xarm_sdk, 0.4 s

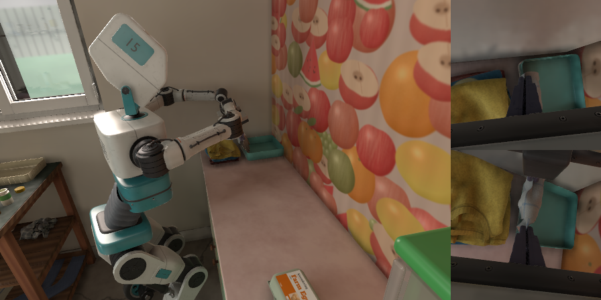R 629 106 136, 44 26 -86, 87 -36 34, 2. L 678 225 136, 41 12 -91, 87 -37 34, 2. Base. Camera -131 -1003 701, 46 78 -43, 84 -53 -8
right.set_servo_cartesian([629.2, 106.0, 136.3, 158.5, -22.4, 76.3])
right.set_gripper_position(15)
left.set_servo_cartesian([678.1, 224.9, 135.9, 159.5, -14.5, 72.3])
left.set_gripper_position(13)
base.move(0.0, 0.0, 0.0)

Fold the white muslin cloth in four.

right.set_servo_cartesian([624.6, 108.0, 120.6, 156.4, -21.8, 77.0])
right.set_gripper_position(30)
left.set_servo_cartesian([674.6, 227.2, 120.0, 157.4, -14.1, 72.8])
left.set_gripper_position(0)
base.move(0.0, -0.1, 0.0)
